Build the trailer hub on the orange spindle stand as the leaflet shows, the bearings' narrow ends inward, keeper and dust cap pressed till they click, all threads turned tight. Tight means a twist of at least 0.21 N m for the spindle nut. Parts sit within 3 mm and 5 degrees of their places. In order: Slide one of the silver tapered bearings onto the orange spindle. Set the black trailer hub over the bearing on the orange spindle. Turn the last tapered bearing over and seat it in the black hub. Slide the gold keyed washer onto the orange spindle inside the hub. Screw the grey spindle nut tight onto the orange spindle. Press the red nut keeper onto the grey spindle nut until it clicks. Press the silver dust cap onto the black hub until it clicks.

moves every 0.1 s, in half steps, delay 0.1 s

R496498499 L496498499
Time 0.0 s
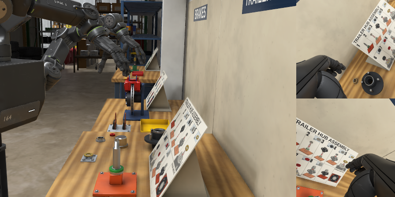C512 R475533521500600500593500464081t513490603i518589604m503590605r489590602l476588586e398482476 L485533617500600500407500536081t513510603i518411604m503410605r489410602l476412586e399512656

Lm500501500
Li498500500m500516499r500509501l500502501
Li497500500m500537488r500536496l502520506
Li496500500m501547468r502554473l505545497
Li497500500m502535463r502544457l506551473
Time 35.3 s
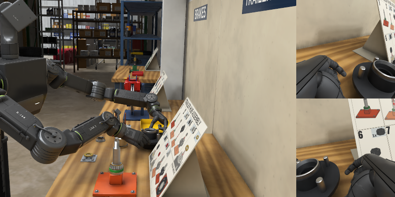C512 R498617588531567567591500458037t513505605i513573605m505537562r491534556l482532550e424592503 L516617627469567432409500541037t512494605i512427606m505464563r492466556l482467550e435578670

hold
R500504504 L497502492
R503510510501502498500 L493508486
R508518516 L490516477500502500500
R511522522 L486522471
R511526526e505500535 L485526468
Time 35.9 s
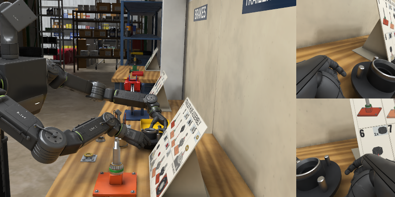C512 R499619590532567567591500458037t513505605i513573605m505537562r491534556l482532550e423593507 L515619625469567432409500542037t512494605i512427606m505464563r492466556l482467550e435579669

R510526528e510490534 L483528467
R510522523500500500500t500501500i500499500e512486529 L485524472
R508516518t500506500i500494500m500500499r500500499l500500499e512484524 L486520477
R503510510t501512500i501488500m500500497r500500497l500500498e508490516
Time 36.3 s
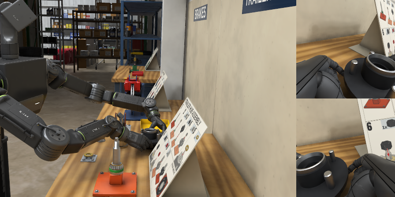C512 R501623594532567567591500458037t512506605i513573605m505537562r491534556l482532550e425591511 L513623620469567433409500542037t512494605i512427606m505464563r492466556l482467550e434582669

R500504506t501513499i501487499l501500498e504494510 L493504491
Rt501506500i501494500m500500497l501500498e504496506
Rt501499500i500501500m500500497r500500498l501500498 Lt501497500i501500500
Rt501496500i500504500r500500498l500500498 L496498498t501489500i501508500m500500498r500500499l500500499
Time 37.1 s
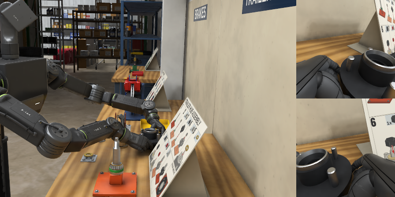C512 R502625595531567567591500458031t512510604i512570605m505537557r492534551l482533546e426590512 L513625619469567432409500542014t512478603i513440605m505464560r492466553l482467548e433582669

R496480498m500500503r500500502l500500502e514478497 L495478496t501509501i500495501r500500498l500500498
R496474498t502499500i501501500e515472495 L495472496t501508501i500494501m500500497r500500498l500500498
R496466500m500500502r500500502e515474495 L495464496t502507500i500494500l500499499
R496456500l500500501e514474497 L495456496t503505500i501496500m500499500r499499499
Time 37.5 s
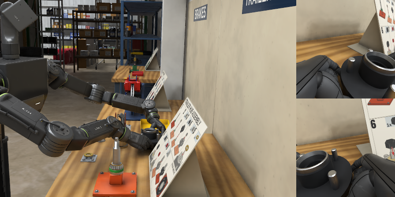C512 R502623595532567567590500457036t508506604i511573605m505537560r492534553l482533548e427587510 L513623619469567432409500542026t509487604i512434605m505463556r492466551l482467546e433581670

R495454502t505501501e513478499 L493454495t504494501i502505500m500500502r499499500l500499501
R495456502e511480500 L495456496t505502501i502498501m500500503r500499501
R495466502 L493466495i502498500r500500502l500500502
Rm500500501 Lt505503500m500500502r500500502l500501502
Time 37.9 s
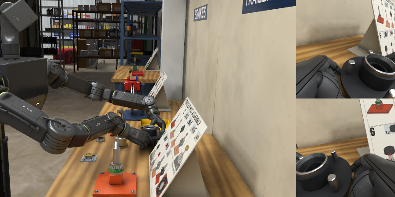C512 R502618595532567567590500457037t506505604i511573605m505537560r492534554l482533549e429585509 L513618619469567433409500542032t507491604i511430606m505463558r492465551l482466546e433579672

Lm500500502
Rt507503501i502498501 Lr500500501
Rt507504501i502496501m500500499 Li502500501r500500501l500500501
Rt507506501i502494501m500500498r500500499l501500499 Lm500500501
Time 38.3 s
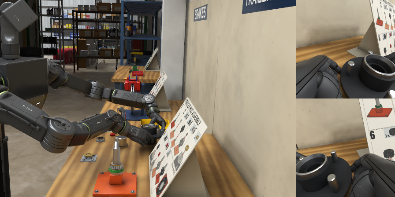C512 R502617595532567567590500457037t506505604i511573605m505537561r492534554l482533549e429585509 L513617619469567432409500542037t506494604i510426605m505463560r492466553l482467548e433578672

R495486502t507511500i503489500m500500497r500500498l501500498 L496488494t506500501r500500501
R494478500t507518499i503483499 L495478491t506498501i502504500
R492464493t507519499i503482499m500500497r500500498l500500498 L493464486t507493500i503509500m500500499l501500499
R488448476t507511500i502490500r500500498l500500498 L487446469t507486500i503514500m500500498r500500498l501500498
R482434458t507503500i502497500m500500497r500500498 L479432450t508481499i503518499m500500497
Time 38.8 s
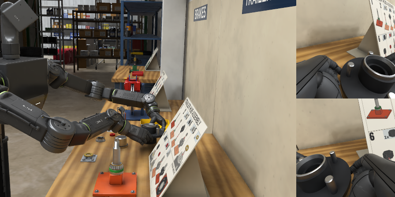C512 R502615594532567567590500457025t506514604i511565605m505537557r492534552l482533546e429584507 L513615619469567432409500542036t504494604i510428605m505463560r492466554l482467548e432577673

R480424444502498501500t507499501i502501500r500500498l500501498e505468441 L475424434t508487500i503512500r500500498l500500498
R476420436t507498501i501502500m500501498r500501498e503462434 L474418427502500501500i503511500m500500497r500500498l500500498
R477418434t508498501i501503500m500501500r500501499l500501500e501460434 L473418424t509499501i502502500r500500498
R477418434t508498501i501503500m500500502r500501501l500500501e497460434 L473418424t509501501i502500500m500500498r500500498l500499498
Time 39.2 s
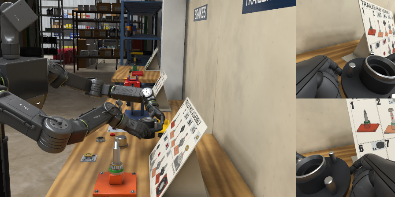C512 R499605585531567568591501458029t504510603i511567605m505537555r492535549l482534544e429579496 L510605610469567433409499542027t504487603i511433605m505463557r492466551l482467546e432574674

R477418434i502502500m500499503r500500502l500499502e494460435 L470418425t509502501i502499500r500499499l500499499
R475418434t509507501i502493500m500499503r500499503l500499502e492458436 L470416425t509502501i502499500m500500501r500499500l500500501
R473418433502500501500m500500503l500499502e488460439 L471416423t509502501i502499500m500500502r500500501
R473418433t509506501i501493500r500500502l501500502e486456440 L471416423t509502501i502499500m500500503r500500502l500500502
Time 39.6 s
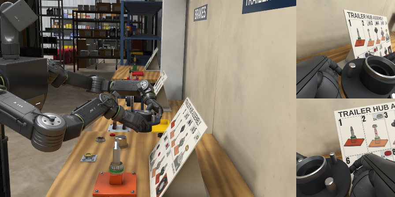C512 R497595576531566568591501458032t503509603i511570605m505536557r492534551l482534546e428575488 L507595600468568433409499542031t504490603i511431605m505463556r492465550l482466545e434571675

R475418434m500500502 L473416424500498500500t509502501r500501502l500500502
R476418432i502495500r500500502 L473416424t509502501i502499500m500500502r500500502
R475422429502498501500t510505501l500500501 L472420421i502499501m500500502r500500502
R474424427m500500501 L471422417l501500501
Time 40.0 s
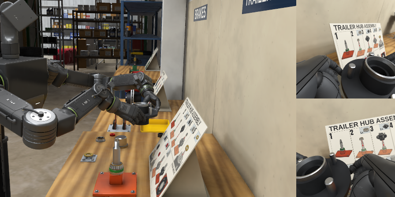C512 R493582563531566568591501458030t503510603i511568605m505536560r492534554l483534548e423567475 L504582588468568433409498541034t503492603i511428605m505463559r492466552l482466547e438567672

R472432421 L468430414t510488501i502510500
R471438419e460460438 L466436408500500500500m500500501
R468448414 L465446406i502510500r500500501
R467456411502500501500 L465454401t509503501i502500500l500501501
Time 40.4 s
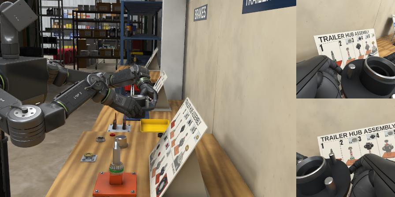C512 R489573550530566569591502459030t503510603i511568605m505536561r492534554l482533549e417562464 L500573575468568434409498541032t503490603i511429605m505463561r492466554l483466548e444566666

R466468408 L464466399
R467478407 L464476397502498501500t510490501i502509501e542492439
R467488407 L464486397e541492437
R467496407499498502500 L464494397i502509500
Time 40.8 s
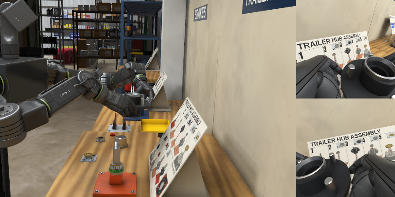C512 R485569537530565570591503458030t503510603i511568605m505536561r492534554l482533549e408561456 L496569562468568434409497541035t502493603i511428605m505463561r492466554l482467549e449566660

R467504407 L462502398
R466506408 L464504399
R466510408 L464506399
R468510409502500501500 L463508401
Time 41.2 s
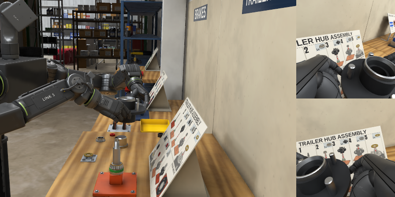C512 R481571522529566570591504459030t504510603i511569605m505536561r492534554l482533549e395559448 L492571546468568434409496541032t502490604i511429605m505463561r492466554l482467549e454566650

R468510409e418480469 L465508401
R470510414 L465508406500498500500
R472506430 L470504421
R478504448500498500500 L475500440t510504501i502499501
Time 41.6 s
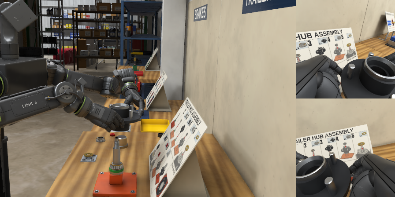C512 R476574505529565570591504459030t504510603i511569605m505536561r492534554l482533549e378557441 L487574530468568435409495540031t503490604i511429605m505463561r492466554l482467549e458569636

L483496463
R492494493
Lt510487501i502512500
Lt511481500i503517499
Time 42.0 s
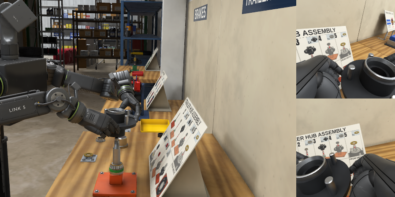C512 R474576499528565571591505460030t504510603i511569605m505536561r492534554l482533549e374556441 L485575524468568435408496540037t502494603i510426605m505463561r492466554l482467549e459569632

Lt511473497i504524497m500500498r500500498l500499498
Lt511471495i504527495m500500497l500500498
R497492507 L493490497t510496501i502507500r500500498l501500498
R501500509499500497500 L494498498500502496500t508508502i501497501m500500497r500500498l501500498
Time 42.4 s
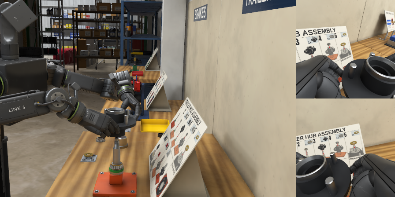C512 R474576499528565571591505460030t503510603i511569605m505536561r492534554l482533549e374556441 L485575524468568434408495540010t505475602i512441604m505464558r492466553l482467547e459569632

R503512510500500496500 L497510497500502494500t508512502i501493501r500500498
R503528510 L497526497t508510501i501493500m500500498r500500498l500500498
R501542509 L497540497t509508501i501495500r499499498l500499499e494514498
R499554508t510496501i501504500 L494552498i501497500m500500501r499499500l500499500
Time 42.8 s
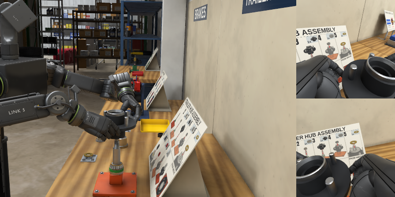C512 R475579499529564571591503460030t503510603i512568605m505536561r492534554l482533549e374557441 L486579523469569435409497541027t503487603i512432605m505463556r492466550l483467545e458571632

R497562507499502497500 L494562500t510504501i501498500m500500502r500500501l500500501
R497570507 L494570500m500500503r500500502l500500502
R497572507 L494572500i501499501r500501502
R497572507 L496570500t510502502m500500502r500500502l500500502
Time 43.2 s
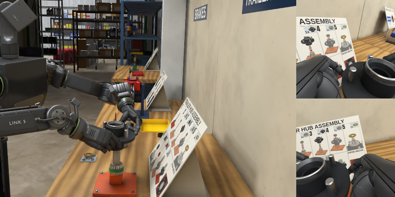C512 R475590499530564571591502459036t503506603i511573605m505536561r492534554l482533549e373561441 L486590523469569435409498541033t503492603i511429605m505464558r492465551l482466547e456576633

R497564507500500500500 L494562500i501500500
R496554509i501499501 L496554500m500500502r500500501
R497540507 L494540500t510498501i502503500
R497534507 L494532500t510492501i502508500m500500499
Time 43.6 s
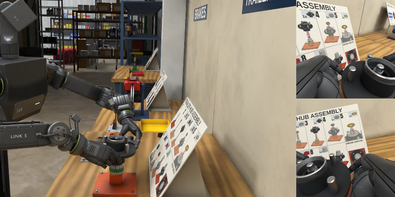C512 R475602499530564571591503460037t504505603i511574605m505536561r492534554l482533549e374565442 L486601523469569435409497541037t503494604i511427605m505464560r492466553l482467548e454581633

R497530507 L494530500m500500497r500500498l500500498
R497528507t509505501i502493500 L496528500t510495501i502507500
R496526509t509509501i502489500m500500498r500500498l500500498 L496526500t509498501i501504500m500500498r500500498
R497516507t509509501i502489500m500500497 L494518500t509501501i501501501
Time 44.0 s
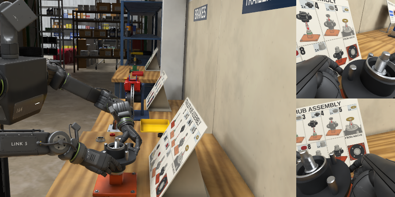C512 R475608499530564571591502460035t505507603i512572605m505536561r492534554l482533549e374567443 L486607523469569435409498541030t504490604i512430605m505464558r492466552l482467546e453584633

R497510507t507513500i502487499r500500498 Lt508502501i501500501
Rt505501500i501500500m500500497r500500498l500500498 Lt506488500i501509500m500500501r500500501l501500501
Rt504497501i500504501 Lm500500502
Rt503494501i500506501m500500499l500501500 Lt504488500i500507499r500500502l500500502
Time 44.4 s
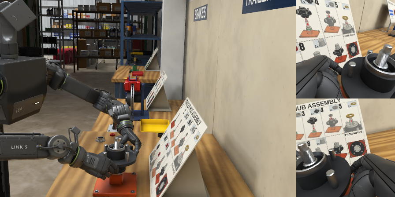C512 R474610499530564571591502460025t509514604i513565605m505537557r492534551l482533546e374568443 L485609524469569435409498541027t508488604i512434606m505464558r492466552l482467547e452585633

Ri500504500m500500501r499500501l500500501 Lt504507500i500493500m500500502
Rt503498500m500500502l500500502
R497496501t503498500i500502500m500500502 L498494499t505509500r500500501
R496488494t503497500i500503500m500500502r500500502 L501488507t504506500i500496500m500500501l501500501
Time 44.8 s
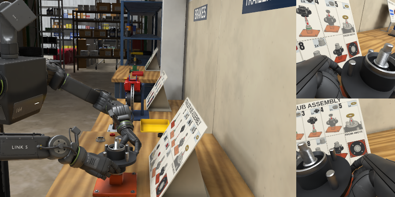C512 R475610500530564571591502460032t509509604i513570605m505536558r491534552l482534547e374568443 L486609523469569435409498541029t508489604i512431606m505464560r492466553l482467548e452585633

R491480485t503495500i500505500m500500503l501499502 L506478518t504506501i500495500m500500502r500500502l500500501e508482512
R484466470t503494500i500506500m500500504l501499502 L513462531t504506501i500495500l500500501
R478458459r500500502l500499502 L518452542i500496500
R480458459t503497500l500500501 L518454542t504502500
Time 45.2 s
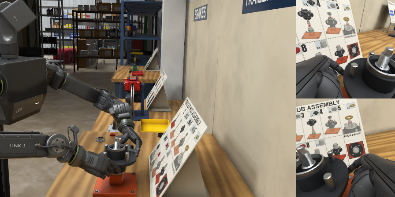C512 R473607496530564571591502459041t511503604i512576606m505536562r491534554l482533549e371565442 L487605526470569435409498540042t509498605i512424606m505464562r492466555l482467549e453582636

R483466467 L513462536
R489478480 Lt501500500
Rt500501500
L500494504
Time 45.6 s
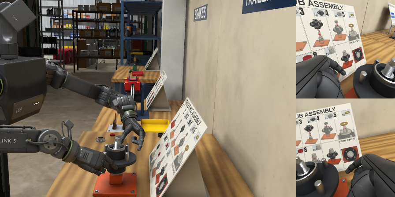C512 R471601491530564571591502459043t513501604i512577606m505536563r491534555l482533550e368561441 L489600531470569435409498540044t513499605i512423606m505464562r492466555l482467549e454579639

hold
hold
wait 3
R500498504 L498498504
L500498504
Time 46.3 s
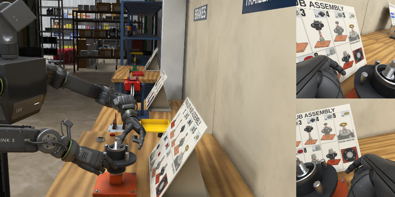C512 R471601491530564571591502459042t513502604i512577606m505536563r491534555l482533550e368561441 L489600531469569435409498540043t513499605i512423606m505464562r492466555l482467549e454579639

hold
hold
hold
L497496503
R498486504 L497488503
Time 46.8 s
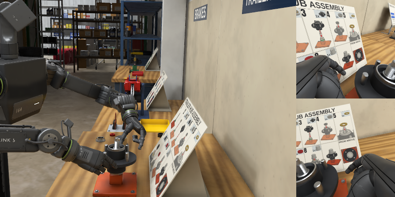C512 R471601491530564571591502459042t513502604i512577606m505536563r491534555l482533550e368561441 L490600531469569435409498540043t513499605i512423606m505464562r492466555l482467549e454579640

R498470504 L497474503
R499440502 L499452502
R499414502 L497436501
R497394503 L497438501
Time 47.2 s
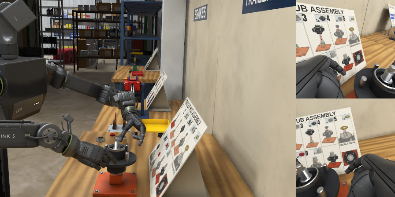C512 R471594491530564571591502459042t513502604i512577606m505536563r491534555l482533550e367559440 L489594531470569435409498540043t513499605i512423606m505464562r492466555l482467549e455576640

R497388503 L497448503
R497406503 L497466503
R498430504
R498458504
